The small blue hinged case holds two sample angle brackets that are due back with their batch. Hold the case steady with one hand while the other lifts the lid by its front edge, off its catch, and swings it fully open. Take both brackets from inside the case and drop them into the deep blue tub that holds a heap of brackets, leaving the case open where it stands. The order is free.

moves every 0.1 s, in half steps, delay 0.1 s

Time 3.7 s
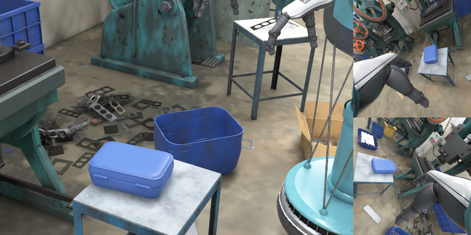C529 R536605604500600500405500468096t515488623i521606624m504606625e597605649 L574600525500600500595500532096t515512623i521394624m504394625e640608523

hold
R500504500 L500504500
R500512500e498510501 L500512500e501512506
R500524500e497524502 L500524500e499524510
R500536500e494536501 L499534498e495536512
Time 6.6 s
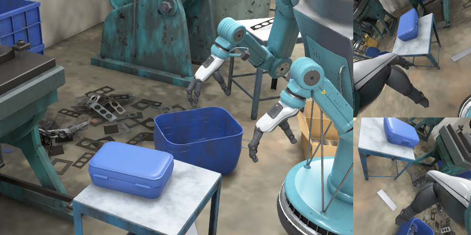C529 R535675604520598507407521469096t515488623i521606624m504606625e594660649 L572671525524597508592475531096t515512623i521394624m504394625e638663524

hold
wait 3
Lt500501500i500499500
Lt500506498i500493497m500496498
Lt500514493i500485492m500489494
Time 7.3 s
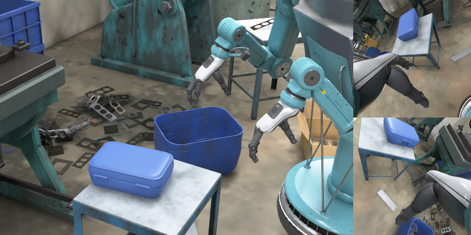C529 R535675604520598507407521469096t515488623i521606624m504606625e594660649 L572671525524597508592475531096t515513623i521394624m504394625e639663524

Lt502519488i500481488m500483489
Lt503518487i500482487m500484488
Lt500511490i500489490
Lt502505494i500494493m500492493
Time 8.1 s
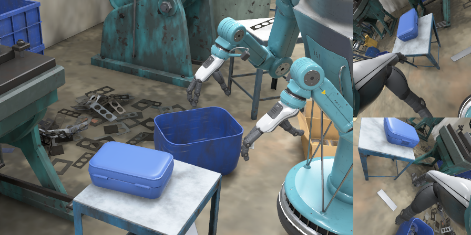C529 R535675604520598507407521469096t515488623i521606624m504606625e594660649 L572671525524597508592475531096t516536606i521371607m504370608e639663524

R492502498494498494500t500511501i500487501m500488500 L494502501489492501500e491504480
R491502496491496491500t500513500i500488500m500488500 L492502502481488504500
R486500496489494488500t500512500i500489500m500488500 L489502501475484505500t500500501
R484500495486494487500t500512500i500489500m500488500 L487500501471482505500
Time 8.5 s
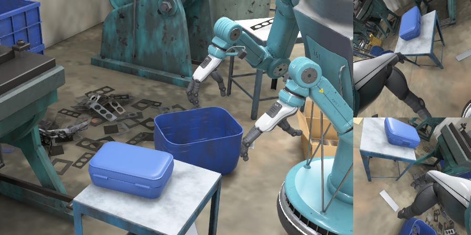C529 R534675603525597502409524466072t515503624i521589626m504591625e591660648 L570671525522598500590480539096t515536606i521370607m504370608e637663522

R481500495483494486500t500512500i500489500m500488500e471494509 L485502502469482506500
R480500493481494486500t500511500i500489500m500488500e465488524 L485502502470482508500
R475502491481496486500t500501500i500499500m500499500e467486527 L482502501472480511500e483500494
R473502488479500491500t501510499i500493499m500497499e477490515 L479502500477482517500e482502480
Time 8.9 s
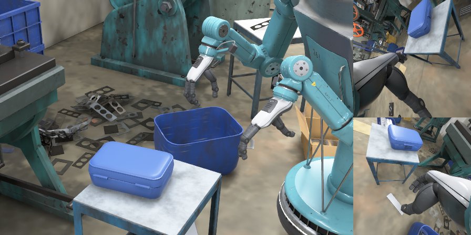C529 R530675602534594494413529459046t515516624i521577626m504577625e586659650 L568672524519597484585492552096t515536607i521370607m504370608e635664522

R471502484479504496500t500502500i500497500m500497500e490498499 L473502497485484522500e486502476
R469504481478508498500t500503500 L469504494495484528500e497502483
R465504478478512501500t500508499i500494499m500497500 L466504492501484531500
R464506477477514504500t500501500i500499500m500499500 L463504491507484533500
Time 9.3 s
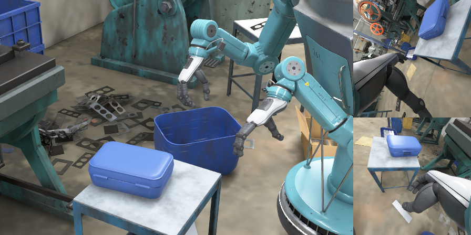C529 R523675597538590477413526457037t515521624i521572626m504573625e583659649 L561672523505597475576513564096t515536607i521370607m504370608e632664518

R465506474477514504500i500501500 L460504490511486533500
R464506472477514504500 L460504490514486533500
R464506472477516504500 L460504490514488533500e504500482
R462506473478516505500 L457504489514488533500e497502474
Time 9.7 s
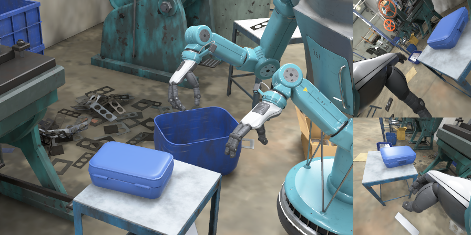C529 R516676591533585459409517463035t515522624i521572625m504573625e584661643 L552673521484597482564524573096t515536607i521370607m504370608e633664516

R464506472478516505500 L457504489514488533500e499502478
R464506472477516504500e505504488 L458506491516488532500e503500485
R464506472477518504500e502500495 L460506490516488532500e502500483
R464506472477518504500e501502490 L457506489517490534500e493500472
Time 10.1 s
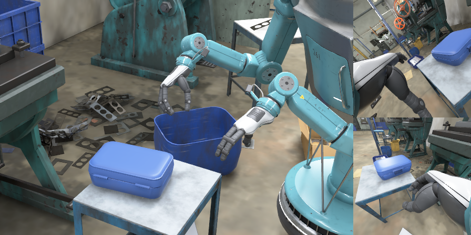C529 R509677585526579444405510470036t515522624i521572625m504573625e584662640 L543674520466593489552529580096t515536607i521370607m504370608e633664513

R464506472477516504500e499502489 L457506489517490534500e487500459
R464506472476516502500e495500496 L457506489517492534500e482498455
R464506472478518501500e494500497 L457508489517492534500e486498462
R465506469479518503500e493500495 L457508489518494533500e492498477
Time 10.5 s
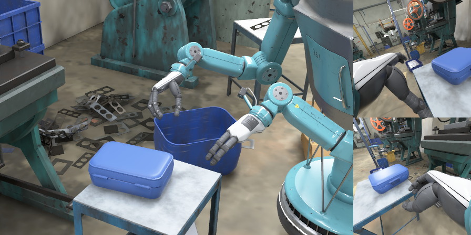C529 R499678578516567427402503482036t515522624i521572625m504573625e583662638 L532675518442582497538530588096t515536607i521370607m504370608e630664504

R465506469479518503500e493500492 L457506489518496533500e495498487
R466508468478518501500e492500490 L455508489520496532500e495498491
R470516466478518498500e493500488 L455512489522498531500e493498492
R475524464478518498500e496502484 L455516493522500531500e491498491
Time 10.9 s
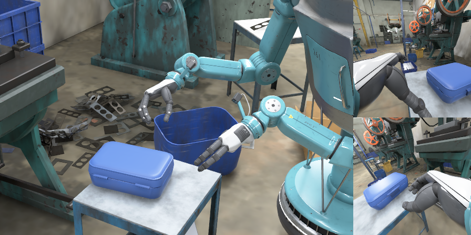C529 R492679571505555416400501494036t515522624i521572625m504573625e581662637 L522676516425566505528525593096t515536607i521370607m504370608e628664502

R481530462480518497500e499502482 L457528497523502529500
R487536464485518497500e499502482 L457544501525506525500
R490538466486518496500e498502485 L462554505528508521500
R495538471488516495500e496502489 L465560508528510517500
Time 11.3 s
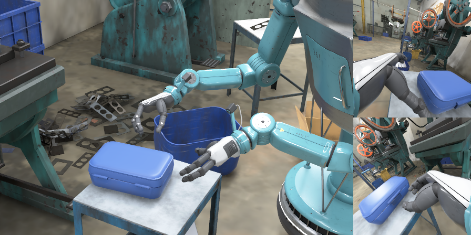C529 R488684564497544410400503505036t515522624i521572625m504573625e581662634 L513681516415550515526515595096t515536607i521370607m504370608e626663501

R498532476490512494500e495500491 L471554509525510511500
R499522482494508497500e495500491 L481538506517508506500
R498514488495506498500e496500493 L490522503511504503500
hold
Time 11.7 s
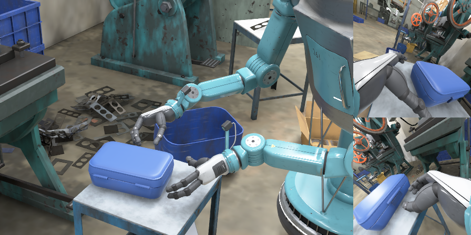C529 R487691559489537408401507514036t515522624i521572625m504573625e580662632 L507692518412538529532501595096t515536607i521370607m504370608e622663501

hold
hold
R501502497 L490504503
R500504491e494498501 L481508506
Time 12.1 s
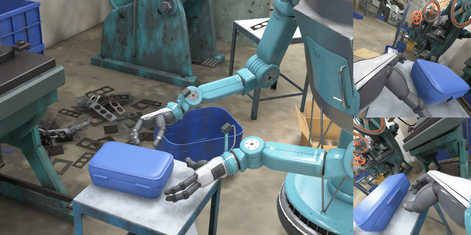C529 R486691558488536408401507515036t515522624i521572625m504573625e579662632 L507692518412537530532500595096t515536607i521370607m504370608e622663501

R499506487500502500500e490498499 L467512511499500498500
R497508486e493498495 L460514515
R497508483e495500487 L459514516501500497500
R497506483500502500500e497500486 L464512513500500496500
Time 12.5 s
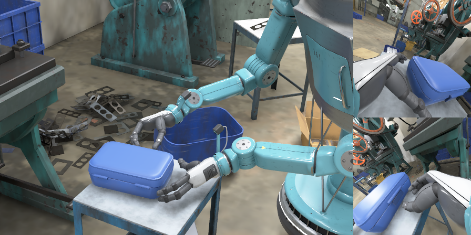C529 R486693556488536408402507516036t515522624i521572625m504573625e578662631 L501695520412538529532500595096t515536607i521370607m504370608e616662504

R499504487e498500488 L473506508
R500506491e499500489 L482502505
R499504494e501500493
Re500500496
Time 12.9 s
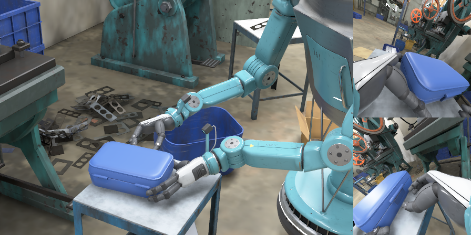C529 R486694553487536408402507517036t515522624i521572625m504573625e577662628 L494696522413540529532500595096t515536607i521370607m504370608e609660508

L500500500
hold
hold
R498502497499500498500 Lt500495505i500505505m500506505
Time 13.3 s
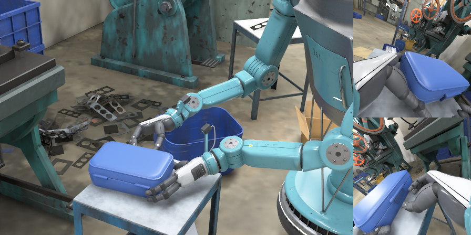C529 R486694553487536408402507517036t515522624i521572625m504573625e577662628 L494696522413540529532500595096t515536607i521370607m504370608e609660508

R497502490499502498500 Lt500489509i500511509m500511509
R496502484 Lt500493506i500501500m500501500
R495502482 Lt500499500i500500499m500498497
R494502485 Lt501502497
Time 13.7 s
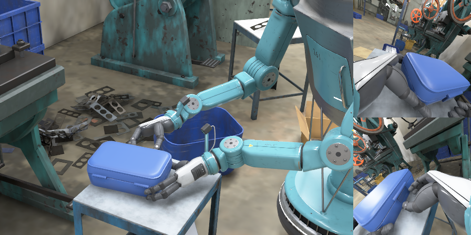C529 R485694550486536408402508518036t515522624i521572625m504573625e577662626 L494696522413540529532500595096t515529613i521375611m504375612e609660508

R495502487 Lt500498501i500503502m500501501
Lt500497502
Lt500500501i500501502m500501502
Lt500499502i500498500m500503504
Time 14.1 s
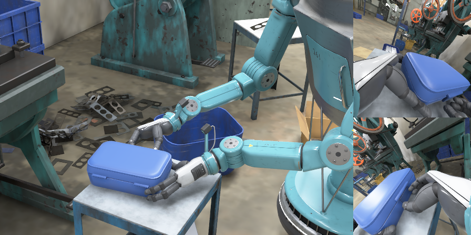C529 R484695548486536408402508518036t515522624i521572625m504573625e576661623 L494696522413540529532500595096t515529613i521376612m504375612e609660508

Lt500498501i500498499m500504504
Lt500497502m500505504
R500498500 Lm500505503
R500496500
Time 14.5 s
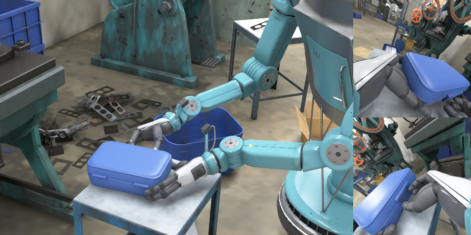C529 R484695548486536408402508518036t515522624i521572625m504573625e576661623 L494696522413540529532500595096t515527615i521374611m504379616e609660508

R500490500498500501500 Lt500499500m500501500
R500484500 Lt500499501
R500480500499500503500 Li500502501
R499478498499498503500 Lt500500499i500504502m500502501
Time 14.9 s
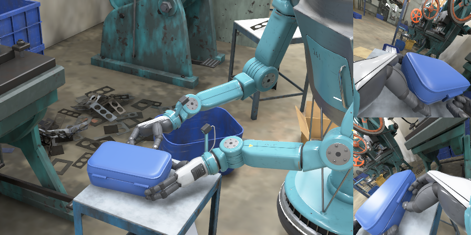C529 R484692548486535407402508518036t515522624i521572625m504573625e577662623 L494696522413540529532500595096t515526615i521374611m504380617e609660508

R498472497 Lt500498500i500505502m500503501
R497468495497498502500 Li500503502
R497462490 Lt500497502i500503503m500503502
R495456487497498502500e497498495
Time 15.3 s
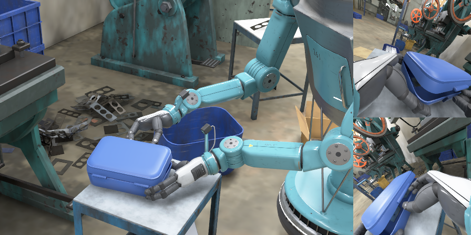C529 R484686547487534407402506516036t515522624i521572625m504573625e578662622 L494696522413540529532500595096t515525615i521378613m504381617e609660508

R493448479497498504500e489498497 Lt500496502
R492442473497498504500e480496497 Li500503501m500503501
R490436462497498504500i500501500e475492489 Lt501496502
R488434454e470488483 Lm500503501
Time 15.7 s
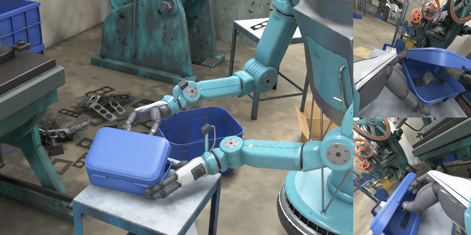C529 R482673541487532406401504515036t515522624i521572625m504573625e574661620 L495696522413540529532500595096t515524616i521379614m504382618e609660508

R486438446498498501500e463486475
R482442439498498501500e458482471
R482452435498498501500i500499500e455478465 Lt500496502
R483460432e462476457
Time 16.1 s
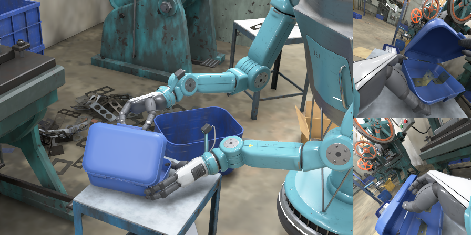C529 R478661529488530405401504514036t515522624i521573625m504573625e566657614 L494696522413540529532500595096t515524616i521379614m504382618e609660508

R484472434499498498500e466474455
R484480438501498497500e462472464
R486488450e464474477
R490492466e475482484
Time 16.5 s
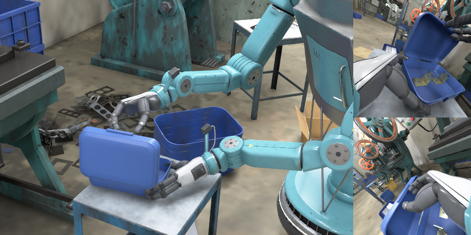C529 R475656516490531405401505512036t515522624i521572625m504573625e558652607 L494696522413540529532500595096t515524616i521379614m504382618e609660508

R496496481
Lt501496502
R499500498500498500500 Li500502501
Li500502502
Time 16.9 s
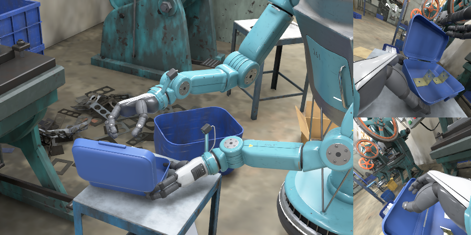C529 R475656514490531405401505512036t515522624i521572625m504573625e557650605 L494696522413540529532500595096t515522617i521380614m504383619e609660508

Li500503502
R501502502 Li500502501
R505506509503502501500 Lt500499500i500501500m500501500
R508512518504502500500 L500500500t500501500i500499499m500499500
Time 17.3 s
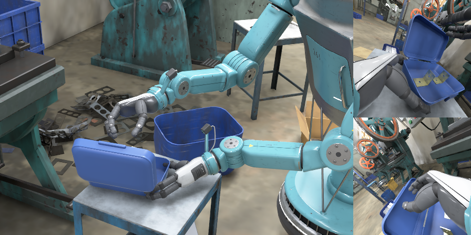C529 R475656515490531406401505512036t515522624i521572625m504573625e557651606 L495696522413540529532500595096t515522617i521381615m504384619e609660508

R515522535509502500500 L506500499t498502499i500498498m500498499
R519532551514502501500 L512498498t500502499i500497498m500497498
R526538563517502502500 L524498494t500505497i500496497m500495496
R528542567518502504500e521520566 L534498490t500510492i500493495m500490492
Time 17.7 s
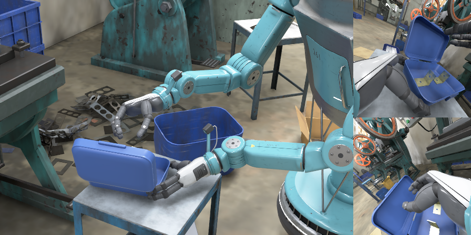C529 R479663524488540409401503514036t515522624i521572625m504573625e562655613 L497696521413540529532500595096t514525616i521377612m504380617e612661507

R526548563520502503500e512512571 L543494487499498503500t501510492i500494495m500489492
R524552555521502500500e506506563 L550488486t501506494i500495496
R518556540520502498500e506504540 L557478482498498505500t501503496m500497497
R509556525520502498500e507504517 L557466480499496510500
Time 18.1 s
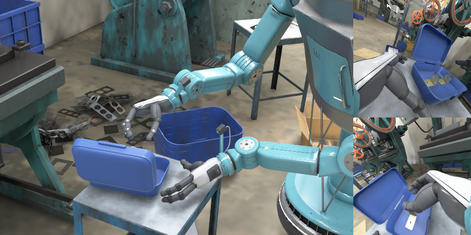C529 R483672535486551415401500516036t515522624i521572625m504573625e564657624 L506694519412539528531500595096t515535608i521371607m504370609e619662504

R503544510515502498500e503502501 L559454479498494513500t500501499
R502530503510500497500e502500495 L561448478498494513500
R502514499506500499500e500500496 L556448478497496511500
R500506500e499500498 L547456481497496511500
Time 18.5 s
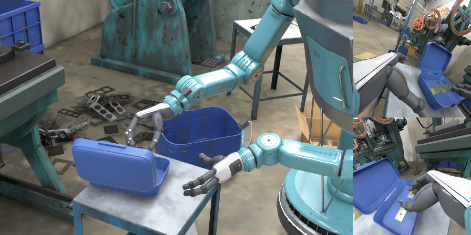C529 R484681538487559420401500517036t515522624i521572625m504573625e565658625 L518684514409532525527504596096t515536606i521370607m504370608e632663499

L533468486
L521478493500498504500
L510490497
hold
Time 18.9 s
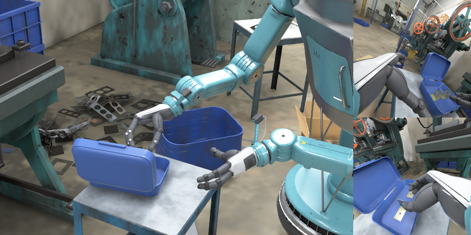C529 R484681538486559421401500517036t515522624i521572625m504573625e565658625 L525678512407529523525506597096t515536606i521370607m504370608e640662496

hold
R499506494t500502500i500497500m500497500 L500500500
R498512488t500505500i500495500m500495500
R495522478i500495500m500495500
R491530471t500504500i500495500m500495500
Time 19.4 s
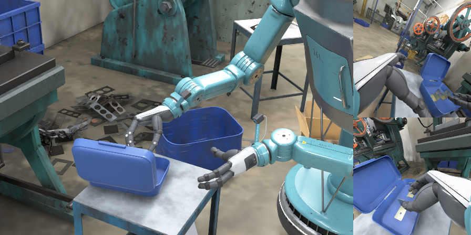C529 R484682537486559421401500517031t515524624i521570625m504570625e565658624 L525678511407528523525506597096t515536606i521370607m504370608e641662496

R490534466502500499500t500504500i500495500m500495500
R491532468t500504500i500495500m500495500
R492524477502500499500t500504500i500495500m500495500
R494518485t499504500i500495500m500495500
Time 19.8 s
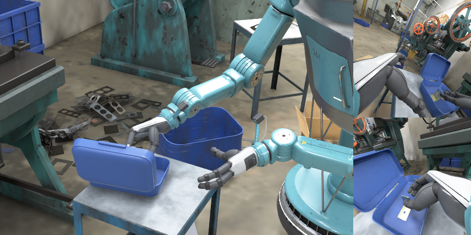C529 R482689530487560421401500517020t516529624i521563625m504564625e563656616 L525678511407528522525506597096t515536606i521370607m504370608e641662496

R498508492t499504500i500495500m500495500
Rt500504500i500495500m500495500
Rt500504500i500495500m500495500
Rt500505500i500494500m500495500
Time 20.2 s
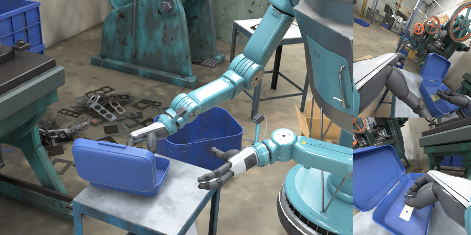C529 R481691528487560421401500517007t515534624i521556626m504557625e563656613 L525678511407528523525506597096t515536606i521370607m504370608e641662496

Rt500505500i500495500m500495500
Rt500505500m500496500
Rt500501499i500497499m500499499
Rt501507497i500494497m500498498
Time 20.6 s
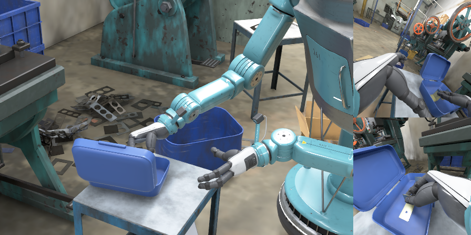C529 R481691528487560421401500517000t515538625i521552626m504552626e563656613 L525678511407528523525506597096t515536606i521370607m504370608e641662496

R500492500t501513495i499491496m500497498
R501480502t502516494i499490496m500495498
R502466503
R505458504
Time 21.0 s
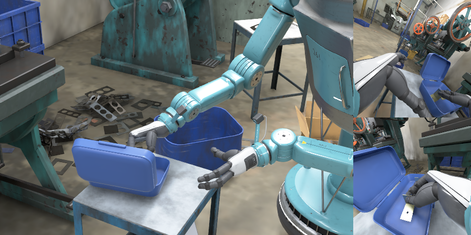C529 R481689528487560421401500517000t515539624i521551625m504552625e563656614 L525678511407528523525506597096t515536606i521370607m504370608e641662496

R509450509
R516450512m501495497e497502527
R517458514e492498534
R514470513e488496532
